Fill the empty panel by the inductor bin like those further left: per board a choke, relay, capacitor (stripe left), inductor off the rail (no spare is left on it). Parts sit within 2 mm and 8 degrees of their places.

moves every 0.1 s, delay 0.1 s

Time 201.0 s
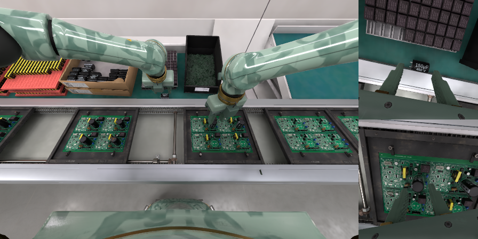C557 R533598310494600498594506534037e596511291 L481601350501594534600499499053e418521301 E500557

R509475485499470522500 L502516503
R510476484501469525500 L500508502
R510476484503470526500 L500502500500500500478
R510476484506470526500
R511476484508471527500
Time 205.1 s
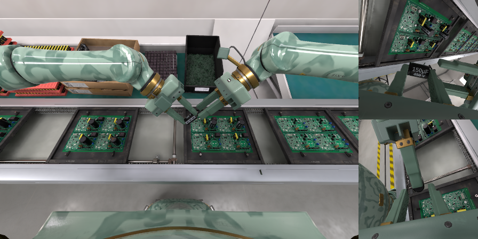C557 R512576303429566476500534594037e614530281 L507580301571566476571434524037e398535295 E500557

R490508496
R495504497
hold
hold
R500500500500500500462
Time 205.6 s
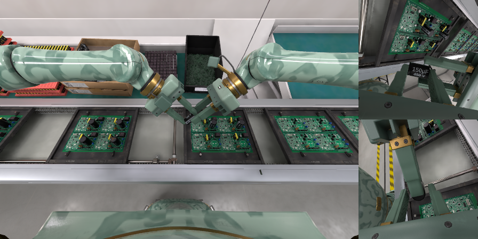C557 R508579302429566476500534594037e612532284 L507580301571566476571434524037e398535295 E500557

hold
hold
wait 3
L500499499500500500510
L500499499500500500509
hold
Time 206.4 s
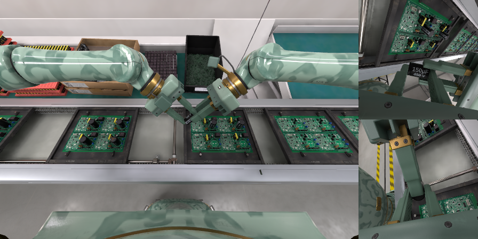C557 R508579302429566476500534594023e612532284 L507580301571567476571434524037e398534295 E500557

R500499499
L497497501
L493493502
L483488503501501501500
L469483504503504503500
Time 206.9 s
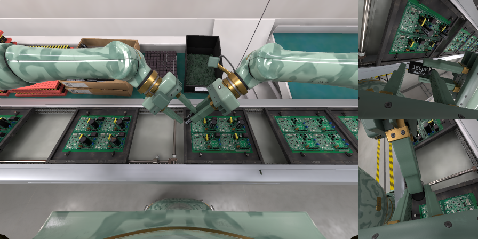C557 R508579302429566476500534594023e612532284 L505578302570567476571434524046e397534294 E500557

R503500499499502498500 L455488501506508508500
R509502498498504495500e503489496 L444501495511514515500
R519504496496509489500 L438510491514517520500
R531506493493514482500 L436513491515518522500
R541509491491520477500 L435513491516519522500
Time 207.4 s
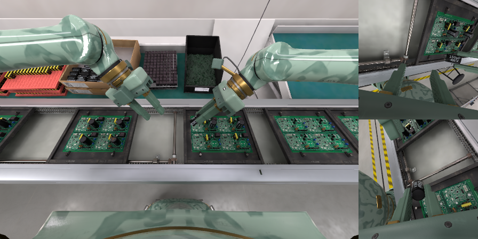C557 R514581301435574480514538591023e613528282 L477577301547585478587451496046e385527285 E500557

R547510491490524473500 L434512492516519522500
R551510490492527472500 L436511493515518521500
R553510490494529472500 L442509494513517520500
R553510490497530473500e511489481 L455507495511514516500
R554509490499531474500e512504483 L470505497507509511500
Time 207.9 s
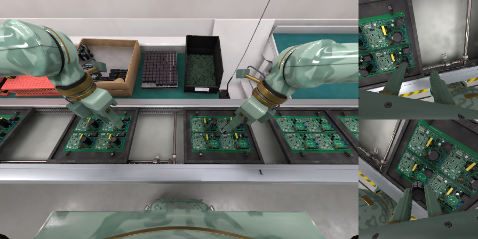C557 R541587296470595491571528564023e619514271 L444583298508600495590490458046e374523271 E500557

R547515491501529477500e511512489 L484502498504505506500
R537526494502522482500e507516498 L494501499
R524529496502514488500e504520502 L498500500500500502500e501496501
R511524498e502517503
R502514498e500510503
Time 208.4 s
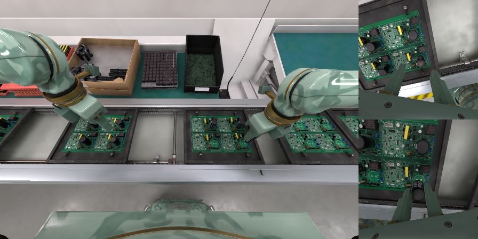C557 R560598292500600500595500530023e625521266 L438584297500600500588500452046e371523266 E500557

R500506499500500500500
hold
R500499500 L500500499
hold
hold
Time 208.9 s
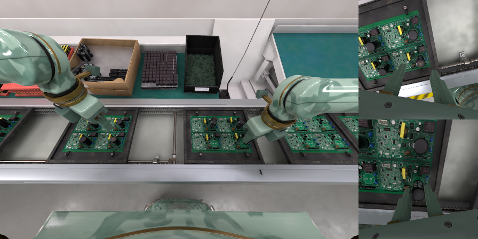C557 R560601292500600500595500530023e625524267 L438584297500600500588500452046e371523267 E500557

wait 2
R500503499500502500500
R499506499500503500500
R500507500501503500500
R500507500
R500504499500501500500
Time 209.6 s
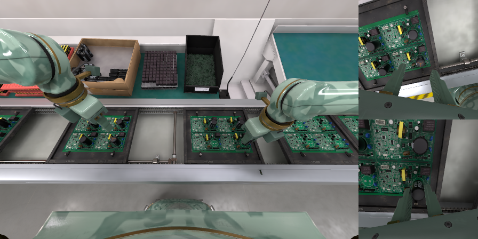C557 R560603292500600500596500526023e624524268 L438584297500600500588500452046e372523267 E500557

R500502498
R500501499
R500500500
hold
R500500501
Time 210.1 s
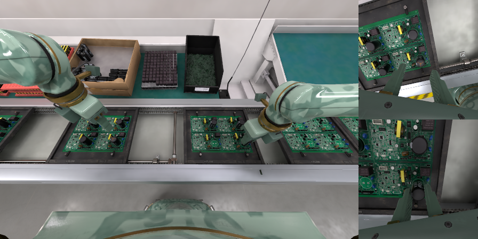C557 R560604292500600500597500526023e624525268 L438584297500600500588500452046e372523267 E500557

R501500500
hold
hold
R500500499
hold
